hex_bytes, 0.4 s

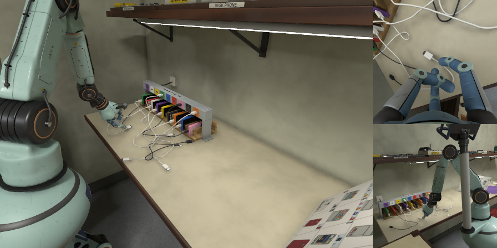R -315 485 927, 35 84 42, -49 54 -69, 27, tips 0 29 103, 15 9 147, -15 9 146. Base. Camera 536, 0 46 89, 100 -1 0

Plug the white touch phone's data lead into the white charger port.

81C7CB8428E2795802D0D800800800800800800800800800800800800
